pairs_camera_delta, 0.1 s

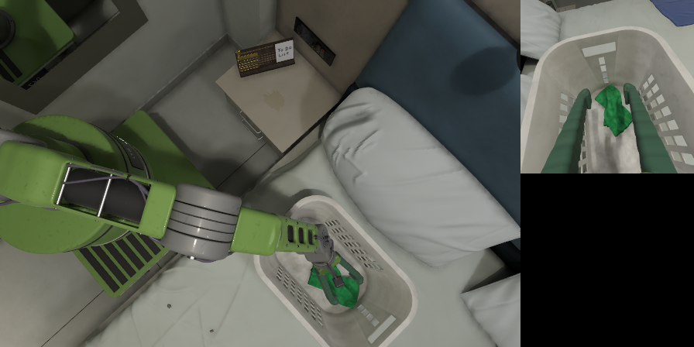R 268 363 1022, 44 61 65, -78 62 -5, 80. Camera 1798, -1 -12 -99

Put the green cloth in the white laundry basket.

position x=-13 y=-19 z=-46 rotation rx=-0.5 ry=+0.1 rz=+0.5 grip=+26
